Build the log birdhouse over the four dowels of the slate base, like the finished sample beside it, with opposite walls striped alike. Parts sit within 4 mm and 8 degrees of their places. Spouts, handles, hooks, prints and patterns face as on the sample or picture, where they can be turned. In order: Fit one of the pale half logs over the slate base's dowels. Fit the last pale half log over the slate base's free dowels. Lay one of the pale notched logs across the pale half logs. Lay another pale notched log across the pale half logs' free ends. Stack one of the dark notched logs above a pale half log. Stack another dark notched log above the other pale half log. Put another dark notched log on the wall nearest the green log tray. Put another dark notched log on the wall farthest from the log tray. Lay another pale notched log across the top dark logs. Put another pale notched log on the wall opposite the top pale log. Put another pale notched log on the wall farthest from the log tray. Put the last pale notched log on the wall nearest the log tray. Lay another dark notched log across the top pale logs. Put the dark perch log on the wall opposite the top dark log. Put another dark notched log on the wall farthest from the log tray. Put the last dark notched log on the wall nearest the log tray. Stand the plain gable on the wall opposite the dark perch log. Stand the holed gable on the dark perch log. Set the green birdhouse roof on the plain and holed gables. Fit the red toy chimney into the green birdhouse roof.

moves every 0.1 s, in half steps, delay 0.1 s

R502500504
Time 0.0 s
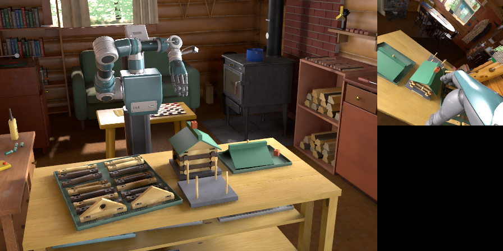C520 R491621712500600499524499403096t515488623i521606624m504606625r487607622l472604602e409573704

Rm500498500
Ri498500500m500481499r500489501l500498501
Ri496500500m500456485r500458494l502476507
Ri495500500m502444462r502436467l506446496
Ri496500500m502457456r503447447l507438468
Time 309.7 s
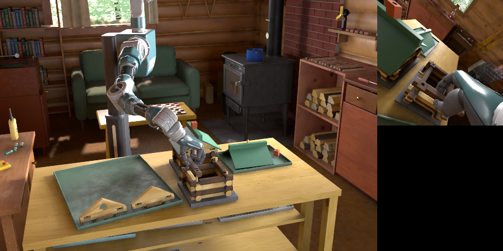C520 R501667610500600502595499530017t515531624i524563625m506564625r490542556l478542551e430613665

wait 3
R495498508
hold
hold
R495498508
hold
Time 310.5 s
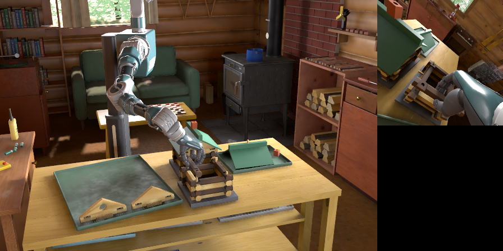C520 R501667610500600502595499530017t515531624i524563625m506564625r490542556l478542551e429613665

hold
R496502507501502498500
R493506507502502497500
R493510507501500496500
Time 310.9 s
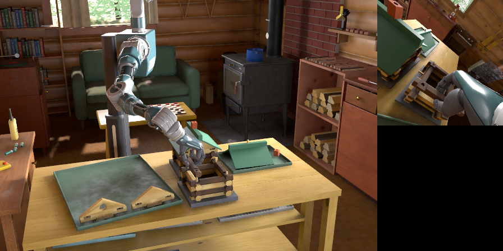C520 R501667610501600502595499530017t515531624i524563625m506564625r490542556l478542551e429613666

R495512508501500496500
R495512508t501513496i499491497m500493497r500501500
R495512508
R496508509
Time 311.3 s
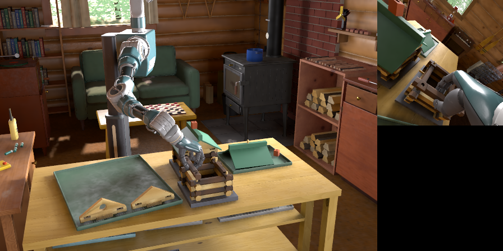C520 R501670610503600503595496530017t515531624i524563625m506564625r490542556l478542551e429615666

R496504509
hold
hold
R496502507499502502500
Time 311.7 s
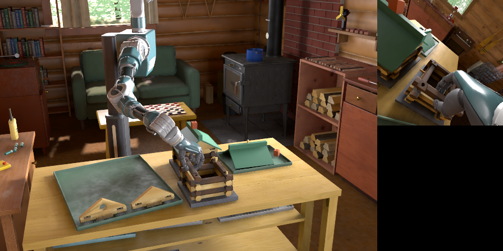C520 R501671610503600503595496530017t515531624i524563625m506563625r490543556l478542551e430615666

R496506507499504502500
hold
R495502508498502499500
hold
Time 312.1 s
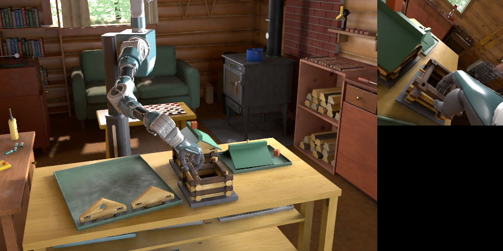C520 R501672610503600503596496528017t515531624i524563625m506563625r490543556l478542551e430616667

hold
R496494509
R496486509
R496482507
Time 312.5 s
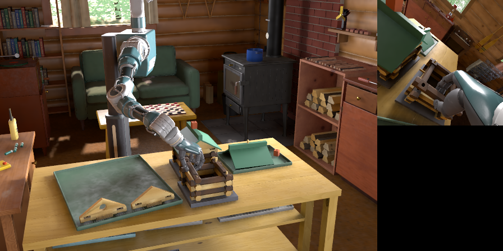C520 R501672610503600503596496528017t514531624i524563625m506563625r490543556l478542551e429616667

R496482507
R497488508
R497492508
hold
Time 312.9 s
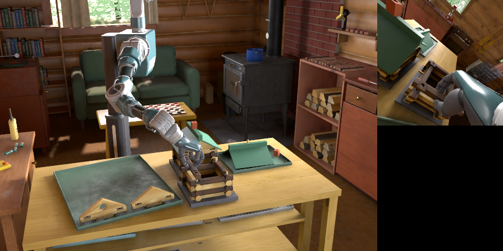C520 R501669610503600503596496528017t514531624i524563625m506563625r490543556l478542551e428615666

hold
hold
R496500509497502501500e510494495
R498500511494502501500
R498504511
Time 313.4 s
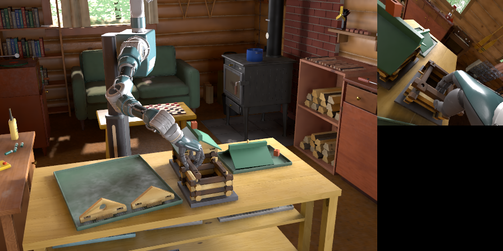C520 R501669610503600502596496527017t514531624i524563625m506563625r490543556l478542551e427614666

R499508509
R497510508
R497510508497500501500
R496508507
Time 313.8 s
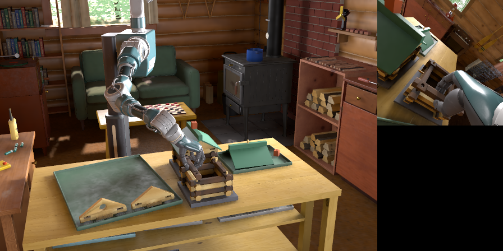C520 R501670611503600500596497527017t514531624i524563625m506563625r490543556l478542551e426614666

hold
hold
Rt503513497
R495500508
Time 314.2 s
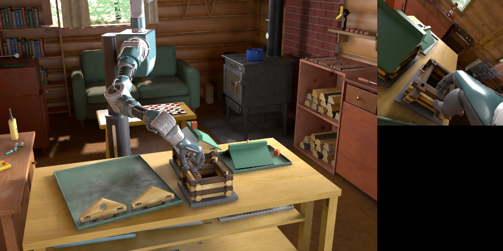C520 R501671610503600499596498527017t514531624i524563625m506563625r490543556l478542551e426615666

R492508509
R492516509
R493518507
R493518507
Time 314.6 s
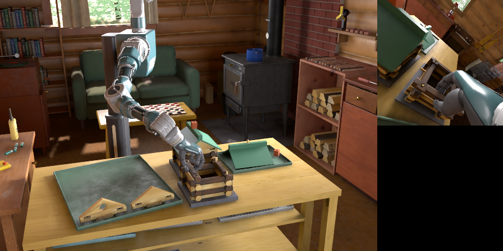C520 R501674611503600499596498527017t515531624i524563625m506563624r490543556l478542551e427616667

R495514508
R495510508
hold
hold
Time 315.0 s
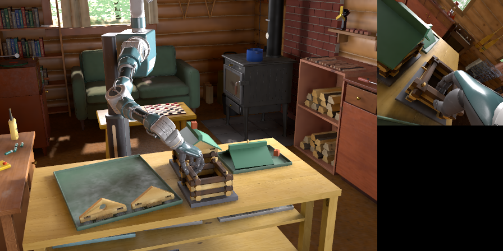C520 R501676611503600499596498527017t515531624i524563625m506563624r490543556l478542551e427617667

hold
Rt501507498i499496499m500497499
R496498507t500499500i500499500m500499500
Ri500501500m500501500
Rt500498500i500502500m500502500
Rt500498500i500502500m500502500
Rt500498500i500502500m500502500
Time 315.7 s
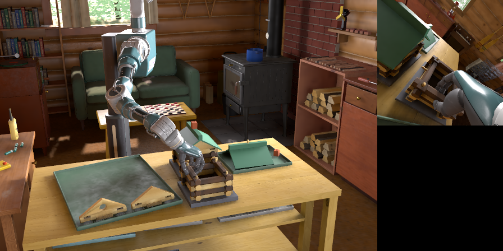C520 R501676611502600499596498527021t514529624i524564625m506565625r490543556l478542551e427617667

R496496507500502500500t500501500i500499500m500499500
R496484507
R494470506500506500500
R488462504500510500500m500498499
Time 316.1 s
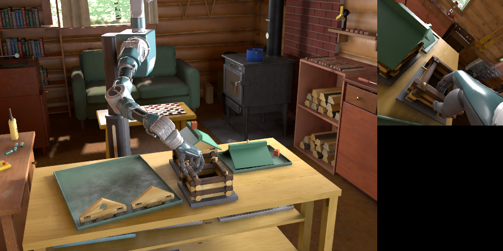C520 R500675611502600500596498526022t514529624i524566625m506566625r490543556l478542551e427616667

R481466500500516500500t500499500i500499500m500499500r500499502l500499501
R476474496500522500500r500500504l501497503
R473482497500528500500i500501500m500501501r500499504l501498505
R470490495500532500500r500498507l500499504
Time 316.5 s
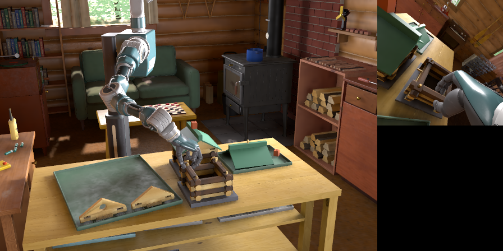C520 R497668609502600499599498513021t514528624i524564625m506564625r490542559l479540553e418614667

R468496491500534500500t501500500l500500502
R467500488502536501500r500499504l500500503
R467502488502538501500r500500502e478500505
R467504488500538500500l500500503e478498505
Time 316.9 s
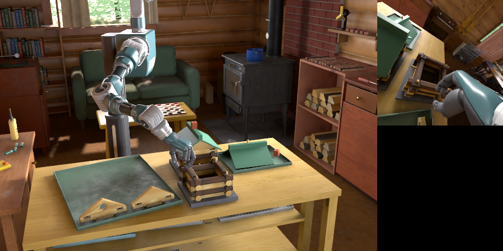C520 R490667605502600500599498488022t515528624i524565625m506565625r490540565l478539557e410614669

R465504487500536500500r500500501
R464504489500536500500
R467504488499538502500l501500501
R469504489500538500500
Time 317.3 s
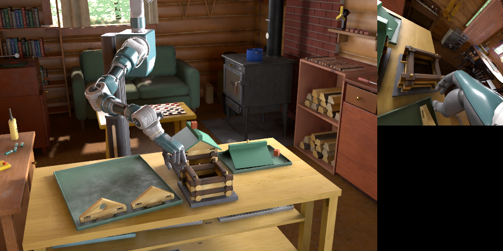C520 R483667602502600500592498462022t515528624i524565625m506565625r490541566l478539559e403615672

R469504489502536501500
R467506488502536501500
R468506487500538500500
R468506487500538500500
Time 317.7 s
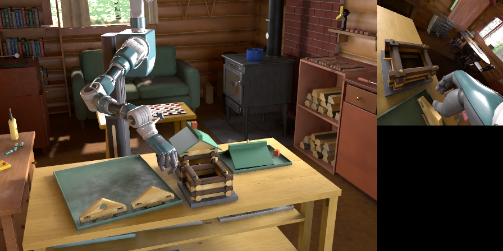C520 R475668598501600500579499438022t515528624i524565625m506565625r490541566l479539559e398616674

R470504488500538500500
R467506488502536501500e501498498
R470508488502534501500e505498496
R475516491500530500500e509502497
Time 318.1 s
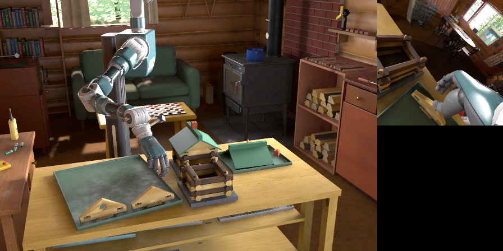C520 R469669595502600500562499421022t515528624i524565625m506565625r490541566l479539559e396616676

R480524494500524500500
R488528497500516500500
R494528498500510500500
R499520502
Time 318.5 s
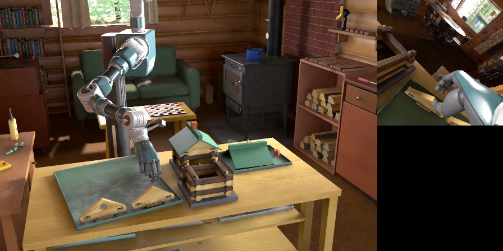C520 R464674592502600501546500411022t515528624i524565625m506565625r490541566l479539559e396618677

hold
R503502507
hold
hold
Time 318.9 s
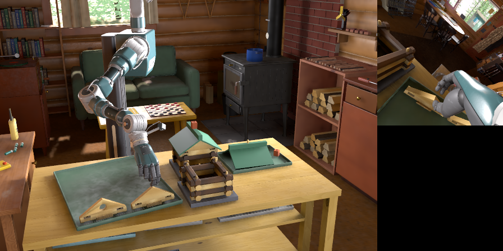C520 R464676592502600501545500411022t515528624i524565625m506565625r490541566l479539559e396619677

hold
hold
hold
R504500505
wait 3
R502512504
R501522503502502501500
R501528503
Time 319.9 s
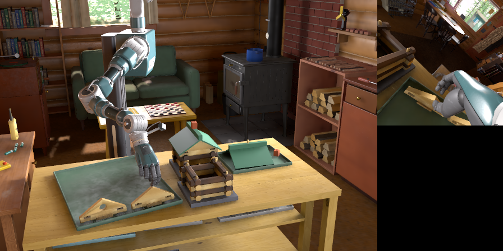C520 R464677592502600501545500411022t515528624i524565625m506565625r490541566l479539559e397619677

R502528504
R501524506
R501518506
R501510506
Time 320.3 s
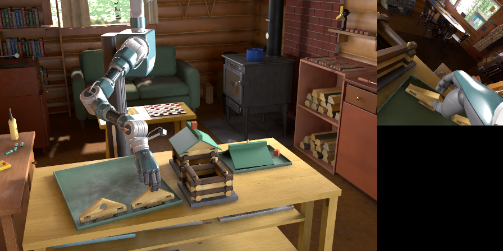C520 R464683592502600501544500410022t515528624i524565625m506565625r490541566l479539559e398621677

hold
hold
Rt500503500i500498500m500497500
R501502506t500505500i500496500m500495500
Ri500496500m500495500
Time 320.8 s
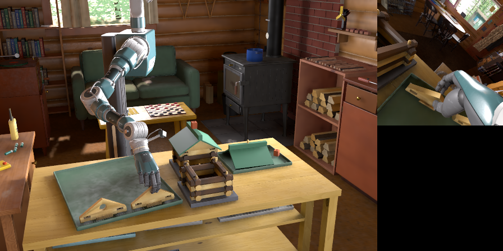C520 R464683592502600501544500410020t515529624i524564625m506564625r490541566l479539559e398621677

Rt500504500i500496500m500495500
Rt500504500i500496500m500495500
Rt500502500i500496500m500499500
Rt500499500i500495500
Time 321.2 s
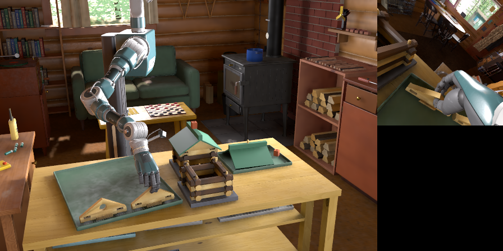C520 R464684592502600501544500410012t515533625i524560625m506559626r490541566l479539559e398621677

R503498507t500505499i499499500m500497499
R503486507t501511497i499497499m500493498r500500498l500500499
R504468505t501518494i499495497m499492496r500500497l500500497
R505452503t501518494i499493497m499492496
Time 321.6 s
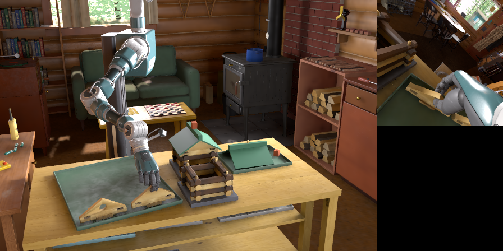C520 R464682592502600501544500410010t515533625i524559626m507558626r490541565l479539559e398621677

R507446500i499492497m499491496r500500497
R511448498r500500497l501501498
R516452494l501501498
R519458489r500500497l501501498
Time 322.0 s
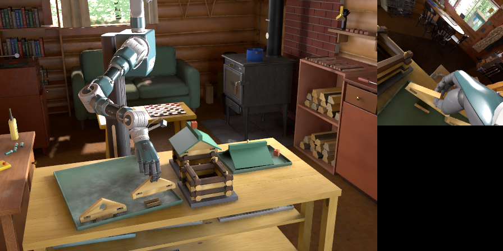C520 R465671591502600501544500410009t515534624i524559625m506558626r490540561l479540556e397617676

R524462485500502500500l500500498e534470470
R528466482r500500497l500500498
R532468480499502502500
R537472479501502503500r500501498l500501498
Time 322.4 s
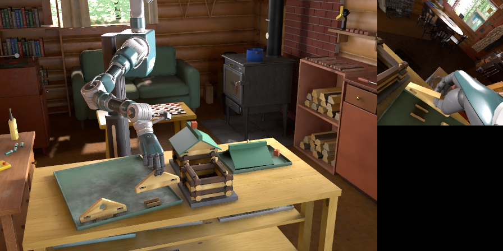C520 R470663586502600501543500410009t515534624i524559625m506558626r491540559l479540553e401613671

R541476481502502501500
R544480481500504500500
R543482482500504500500r499501499l500501499
R544484488500504500500
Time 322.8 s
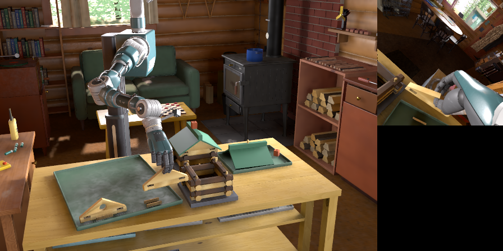C520 R478658580501600502541501409009t515534624i524559625m506558626r491541557l479541552e410606666

R540486490500504500500e561464480
R537488495500504500500r500501499e561474483
R534490498500504500500e556484491
R537492502497504501500e561508494
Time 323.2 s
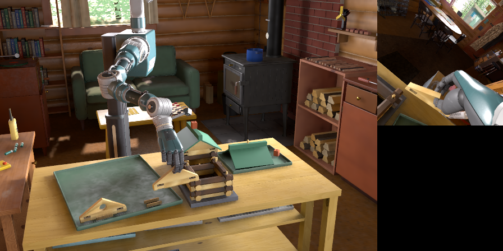C520 R488656576501600503538502408009t515534624i524559625m506558626r490542556l478542551e421599662

R545492512497504501500e562536504
R554494523500504500500e566546509
R558496533500506500500
R556492539498506499500
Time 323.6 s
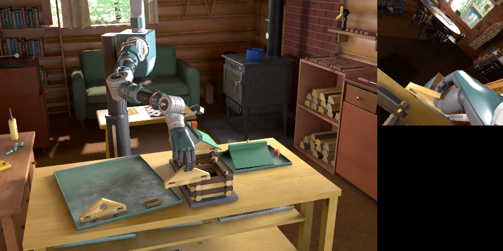C520 R499654577501600502535502407009t515534624i524559625m506558626r490542556l478542551e430601661

R552494548498504499500
R549494556500504500500
R550496566500506500500
R549494568
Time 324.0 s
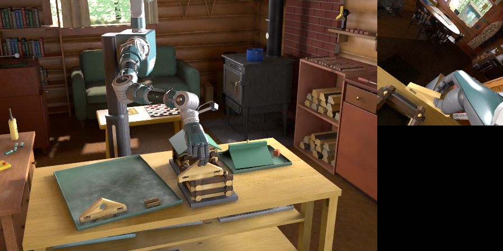C520 R511653586501600502532501405009t515534624i524559625m506558626r490543556l478542551e435604662

R539498566500504500500
R529502555
R515510539501502498500
R508516524
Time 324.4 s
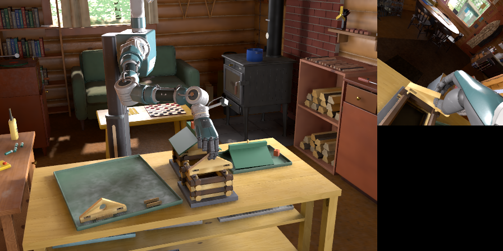C520 R519653598501600501530501405009t515534624i524559625m506558626r490542556l478542551e437607663

R501512513
hold
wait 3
R496502502499500502500
R497504501497498505500
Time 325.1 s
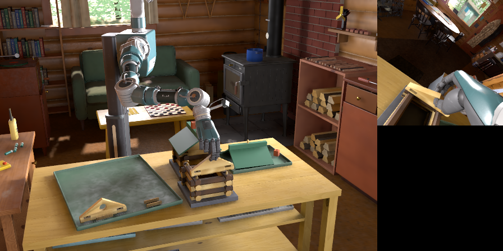C520 R520655600501600502530501404009t515534624i524559625m506558626r490542556l478542551e438608664

R499504502497498505500
R499504502497498505500
R499506502
R498510503
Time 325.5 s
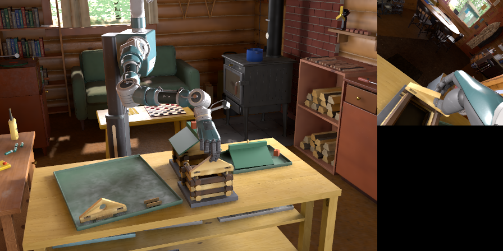C520 R520656599498600499531500405009t515534624i524559625m506558626r490542556l478542551e439609664

R497510505
R494510506
R494508506498502499500
R495508504
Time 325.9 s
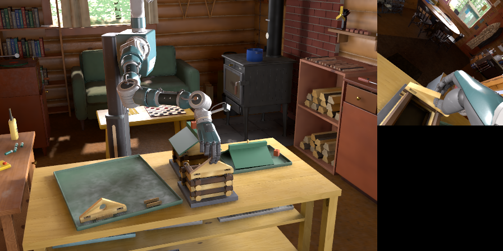C520 R520658599497600499531500405009t515534624i524559625m506558626r490542556l478542551e439610664

R495508504
R497508505m499490495
hold
hold
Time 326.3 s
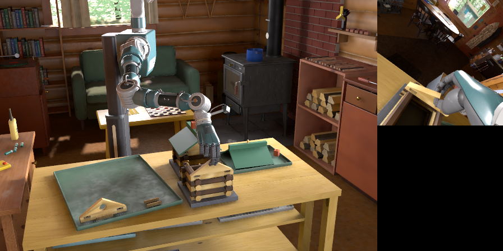C520 R520660599498600499530499405009t515534624i524559625m506558626r490542556l478542551e439610665

hold
R496500502t501508498i499496499m500495498
Rt499500500i500499500m501500500
Rt500499500i500501500m500501500
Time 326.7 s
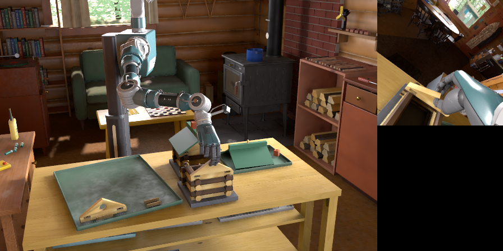C520 R520660599498600499530500405010t515534625i524559625m506559626r490542556l478542551e439610665

Rt500499500i500502500m500502500
R498498503t500498500i500503500m499502500
Rt500498500i500503500m500503500
Rt500496500i500504500m500505500r500500503l500498503
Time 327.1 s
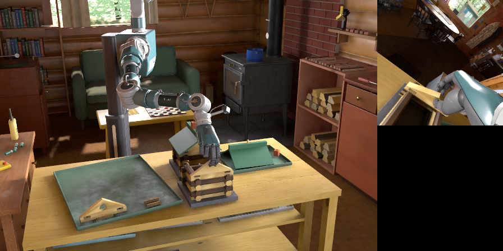C520 R520660599498600499530500405014t515531625i524561625m506561626r490542556l478542551e439610665

Rr500499504l500499503
Rr500498507l501498506
R497498505l500499504
R495498504r500500504l500500503
